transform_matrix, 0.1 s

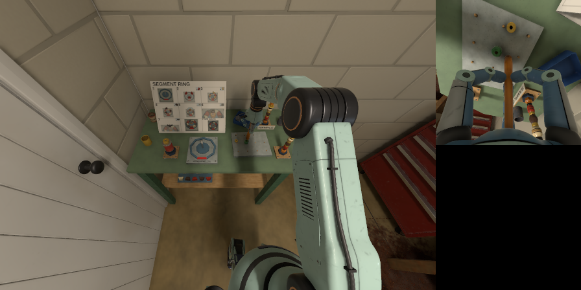R 604 140 103, 0 1 -100, 100 2 0, 9, tips 0 -13 132, 11 6 132, -10 6 132. Base. Camera 43 223 713, 57 10 -82, 18 -98 0
matrix: -0.020 1.000 -0.001 0.604 1.000 0.020 0.006 0.140 0.006 -0.001 -1.000 0.103; gripper: 0.009; thumb: 0.000 -0.013 0.132; index: 0.011 0.006 0.132; middle: -0.010 0.006 0.132
base: 0.000 0.000 0.000

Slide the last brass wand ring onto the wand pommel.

matrix: -0.020 1.000 -0.001 0.604 1.000 0.020 0.006 0.140 0.006 -0.001 -1.000 0.110; gripper: 0.000; thumb: 0.000 -0.006 0.127; index: 0.000 0.000 0.123; middle: 0.001 -0.001 0.123
